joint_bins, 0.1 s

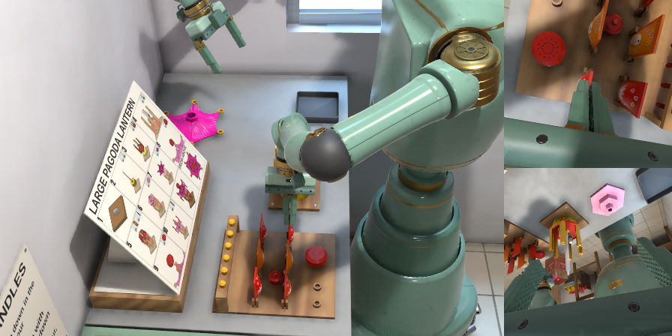R joints 96 30 -99 67 -96 118 30, 482 -170 296, -45 28 -85, -55 -84 2, 110. L joints 86 28 -122 109 94 -97 20, 375 203 90, 8 37 -93, 99 -17 1, 2. Torso joints 421. Base. Camera 475 1182 1220, -2 -72 -70, -100 7 -5

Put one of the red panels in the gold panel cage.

128 128 128 128 128 128 128 255 134 129 128 133 134 125 131 1 128 128 128 128
